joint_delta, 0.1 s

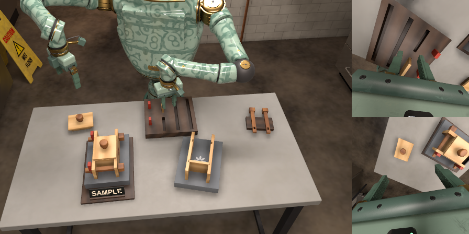R joints 120 44 -107 96 -107 109 -135, 481 -236 1169, 0 0 -100, 51 86 0, 110. L joints 72 37 -82 123 111 -117 -21, 355 122 983, 1 1 -100, 57 -82 0, 36. Torso joints 394. Base. Camera 1300 371 1968, -66 -15 -74, -23 97 0

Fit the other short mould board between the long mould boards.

L498444463556491489511500 B500500500
